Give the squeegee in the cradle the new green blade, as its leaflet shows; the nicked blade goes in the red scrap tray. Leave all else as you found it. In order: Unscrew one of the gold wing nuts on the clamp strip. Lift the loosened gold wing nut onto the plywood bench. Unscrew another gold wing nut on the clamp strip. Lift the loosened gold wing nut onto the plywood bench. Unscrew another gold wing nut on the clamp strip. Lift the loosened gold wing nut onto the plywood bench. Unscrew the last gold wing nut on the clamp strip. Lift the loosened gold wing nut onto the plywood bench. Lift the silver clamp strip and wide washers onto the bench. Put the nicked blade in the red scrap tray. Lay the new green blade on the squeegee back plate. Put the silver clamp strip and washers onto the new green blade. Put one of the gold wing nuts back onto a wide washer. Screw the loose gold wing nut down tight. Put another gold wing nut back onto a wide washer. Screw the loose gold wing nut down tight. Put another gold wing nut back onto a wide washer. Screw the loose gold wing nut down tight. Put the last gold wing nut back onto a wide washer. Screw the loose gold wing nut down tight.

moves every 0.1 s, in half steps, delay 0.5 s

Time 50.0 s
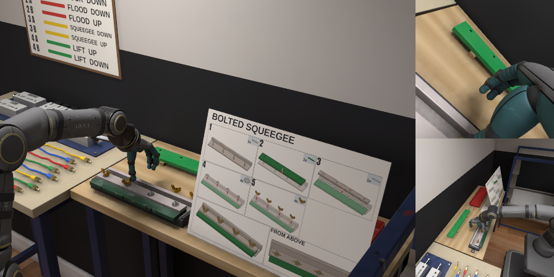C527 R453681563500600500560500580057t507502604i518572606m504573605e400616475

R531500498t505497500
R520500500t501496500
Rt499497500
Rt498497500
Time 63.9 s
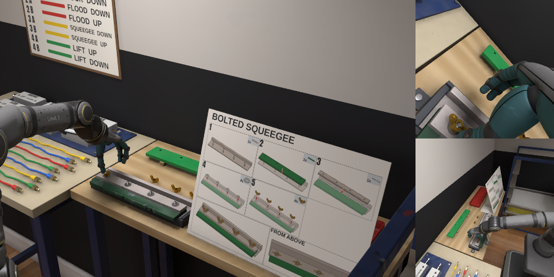C527 R433680569500600500560500580053t513506604i517572605m503572605e392616474

R528498503
R535498513
R531498522
R519500531
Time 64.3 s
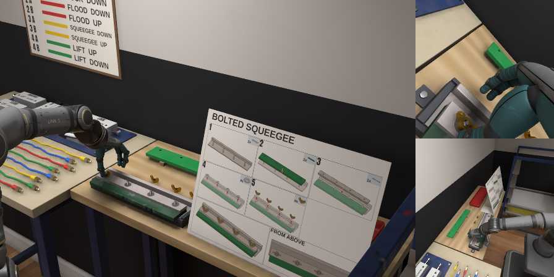C527 R433682569500600500560500580053t513506604i517572605m503572605e391616475

R508500533t499506500
R490500530t500507500
R478500524t501507501
R471498513t503506501
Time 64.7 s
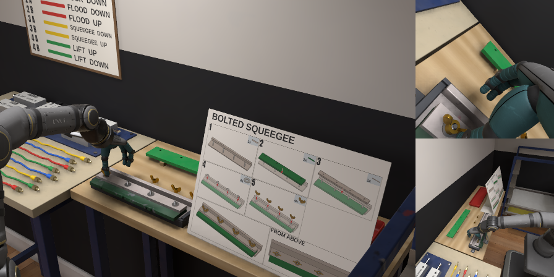C527 R437682570500600500560500580058t514502604i517572605m503572605e393617477

R468498504t504505501
R468500489t504502500
R472500477t504499500
R482500470t503496500
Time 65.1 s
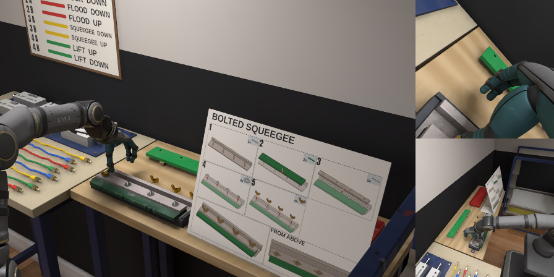C527 R437682575500600500560500580055t510505604i517572605m503572605e394620482

R493500465t502494500
R506500465t501493500
R515500469t499492500
R528498478t498492500
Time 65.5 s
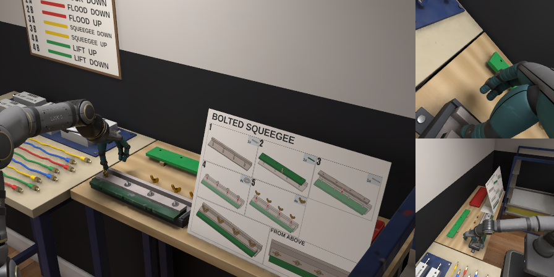C527 R431681575500600500560500580046t513513605i517572605m503572605e391619480

R534498487t496493499
R537498500
R536498511t494497499
R530498524t494500500
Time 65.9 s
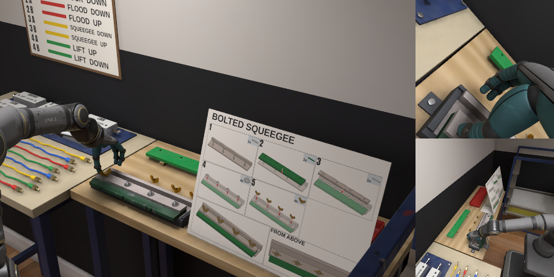C527 R430682570500600500560500580049t517510605i517572605m503572605e390617476

R520498530t494503500
R508500533t495504500
R497500535t497506500
R484498528t500506501
